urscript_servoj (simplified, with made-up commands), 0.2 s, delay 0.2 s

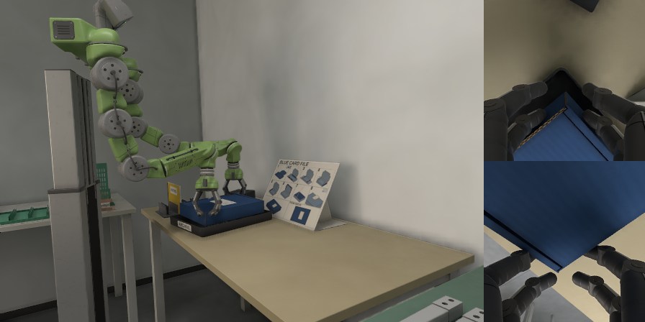R joints -24 3 3 98 110 146 155, 405 -103 88, -6 -21 -98, 97 -24 -1, 45, tips 17 -35 148, 18 26 146, -18 17 144, -18 -17 144. L joints -2 7 41 42 134 107 -46, 570 236 93, 4 21 -98, 97 -23 -1, 39, tips 18 27 147, 18 -27 147, -18 -29 147, -18 30 147. Torso joints 818. Base. Camera 347 -1398 388, 16 98 -7, 99 -16 -4
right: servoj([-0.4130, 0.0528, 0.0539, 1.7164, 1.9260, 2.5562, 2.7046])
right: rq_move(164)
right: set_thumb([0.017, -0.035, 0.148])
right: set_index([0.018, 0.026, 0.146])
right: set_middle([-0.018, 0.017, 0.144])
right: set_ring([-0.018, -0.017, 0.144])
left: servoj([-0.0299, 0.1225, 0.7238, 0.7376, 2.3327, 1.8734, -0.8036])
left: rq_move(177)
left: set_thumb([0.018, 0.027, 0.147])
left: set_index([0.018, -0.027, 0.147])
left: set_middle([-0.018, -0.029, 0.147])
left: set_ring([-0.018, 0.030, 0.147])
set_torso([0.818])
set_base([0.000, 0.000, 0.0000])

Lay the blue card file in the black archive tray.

right: servoj([-0.4128, 0.0865, -0.0256, 1.6685, 2.1113, 2.3382, 2.9081])
right: rq_move(195)
right: set_thumb([0.019, -0.020, 0.145])
right: set_index([0.018, 0.016, 0.143])
right: set_middle([-0.018, 0.016, 0.144])
right: set_ring([-0.018, -0.016, 0.144])
left: servoj([-0.0312, 0.1568, 0.6232, 0.7179, 2.4091, 1.7512, -0.7453])
left: rq_move(176)
left: set_index([0.018, -0.027, 0.146])
left: set_middle([-0.018, 0.000, 0.137])
left: set_ring([-0.018, -0.009, 0.131])
set_base([0.000, 0.000, 0.0002])
